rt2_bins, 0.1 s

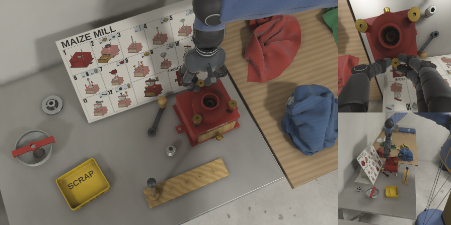R 692 -290 141, -1 1 -100, 36 93 1, 13, tips 0 -19 176, 15 17 178, -15 17 177. Base. Camera 249 66 1213, 35 -19 -92, -50 -86 -1

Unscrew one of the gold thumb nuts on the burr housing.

0 128 129 128 129 128 166 254 128 128 128 128 128 128 128 128 128 128 128 128
